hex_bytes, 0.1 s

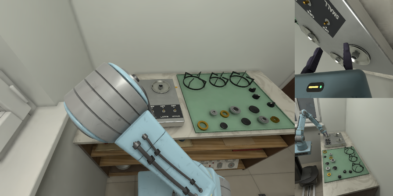R -49 567 426, 32 84 45, -50 55 -67, 58. Base. Camera 1542, 0 73 68, 100 0 0

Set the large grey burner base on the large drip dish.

8BD7388667AD85389105F800800800
